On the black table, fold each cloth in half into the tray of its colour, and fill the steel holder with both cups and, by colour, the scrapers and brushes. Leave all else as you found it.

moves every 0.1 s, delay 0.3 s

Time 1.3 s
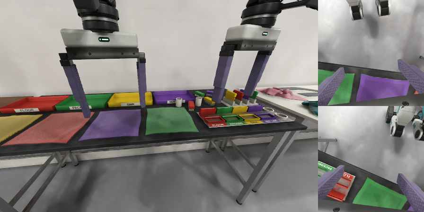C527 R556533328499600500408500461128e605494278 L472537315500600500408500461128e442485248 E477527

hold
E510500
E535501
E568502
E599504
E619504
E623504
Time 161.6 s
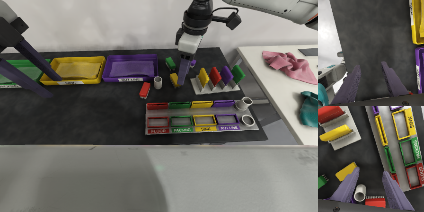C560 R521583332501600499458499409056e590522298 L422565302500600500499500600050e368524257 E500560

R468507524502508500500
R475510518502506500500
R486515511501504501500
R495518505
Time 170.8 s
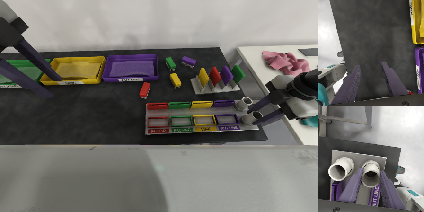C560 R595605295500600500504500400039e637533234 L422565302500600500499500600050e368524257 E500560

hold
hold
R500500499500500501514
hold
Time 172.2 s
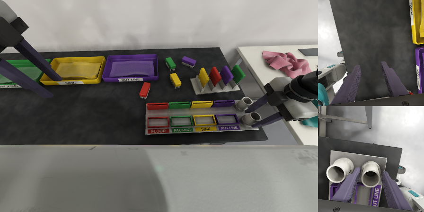C560 R595605296500600500504500400053e637533233 L422565302500600500499500600050e368524257 E500560

R499465503499501500500
R498472507499505500500
R498482512500510500500
R498491516500513499500
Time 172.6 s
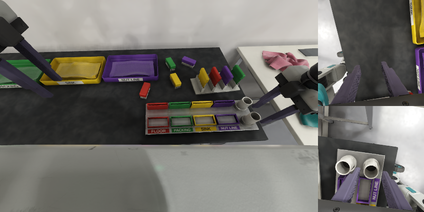C560 R595594296500600501504501400053e637532233 L422565302500600500499500600050e368524257 E500560

R496496518500515500500e497494520 Le501500500
R496498519500515500500
R497498520500515500500
R496499519500515500500
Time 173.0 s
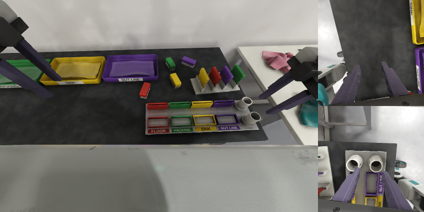C560 R594585301500600500491500400053e636531240 L422565302500600500499500600050e368524257 E500560

R496498519500515500500
R497497519500515500500
R497497520500515500500
R496498520501515499500
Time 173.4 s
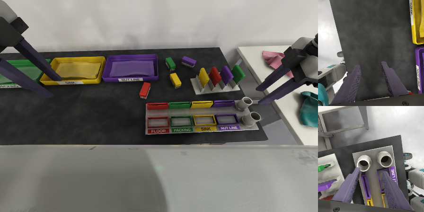C560 R592584310500600500465500406053e634529250 L422565302500600500499500600050e368524257 E500560

R496498519501515499500
R496498519501515500500
R496498520500515500500
R496499520500515500500
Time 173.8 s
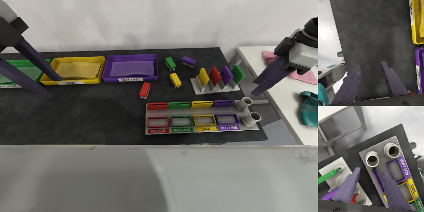C560 R591583318500600500447500415053e632528256 L422565302500600500499500600050e368524257 E500560

R495500520501515500500
R495501520501515500500
R495501521500515500500
R495501521500515500500e489494516
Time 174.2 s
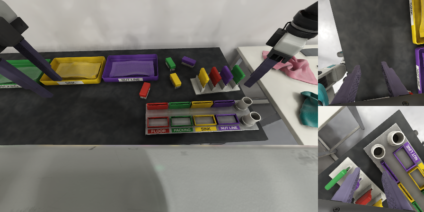C560 R589582326500600499429500430053e628527263 L422565302500600500499500600050e368524257 E500560

R495501520501515500500e489496516
R495500520501515500500e489498515
R495502520500515500500
R495501521500515500500
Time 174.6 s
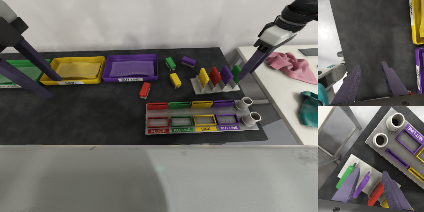C560 R586583335500600499414499448053e624526271 L422565302500600500499500600050e368524257 E500560

R495501521501515499500
R496501519501514499500
R497503516501512500500
R498509511500508500500
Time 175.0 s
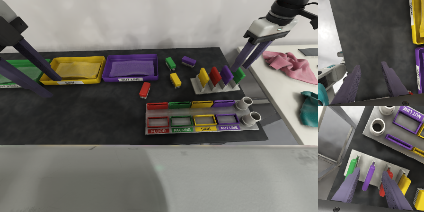C560 R584583344499600499405499470053e618525278 L422564302500600500499500600050e368524257 E500560

R499513506
R499514502
R500511500501500500500
R500506500
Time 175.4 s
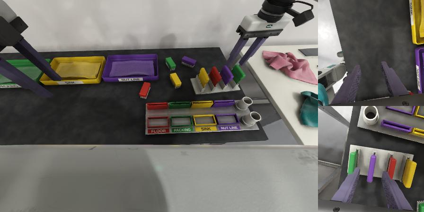C560 R583585351500600500401500487053e613526283 L422564302500600500499500600050e368524257 E500560

hold
R500500500
hold
R500500500500500500493
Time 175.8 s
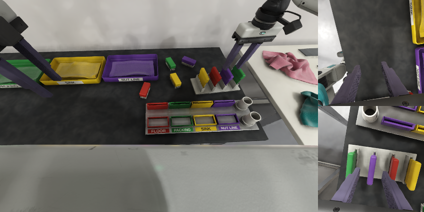C560 R583589352500600500401500488053e613528283 L422564302500600500499500600050e368524257 E500560

R500503500
R499506500
R500510500
R500514500500500500493
R500516500
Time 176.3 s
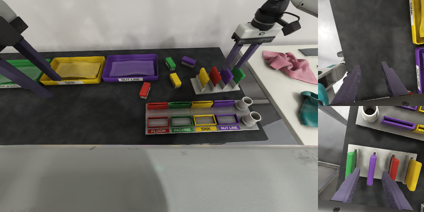C560 R582590352500600500401500487047e613528283 L422564302500600500499500600050e368524257 E500560

R499515500500500500495
R500511500
R500508499
Re500498500
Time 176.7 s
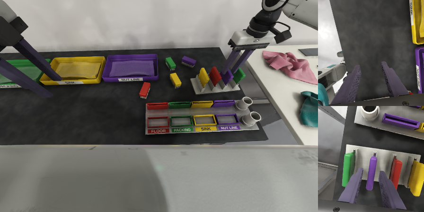C560 R582596352500600500401500488034e614530283 L422564302500600500499500600050e368524257 E500560

hold
hold
R500500500
R500500500500500500466
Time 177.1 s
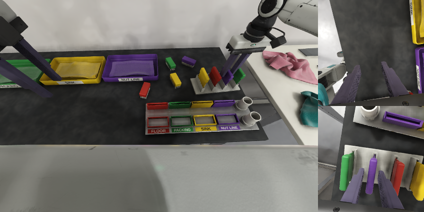C560 R582599352500600500401500487034e614531283 L422564302500600500499500600050e368524257 E500560

hold
hold
hold
hold
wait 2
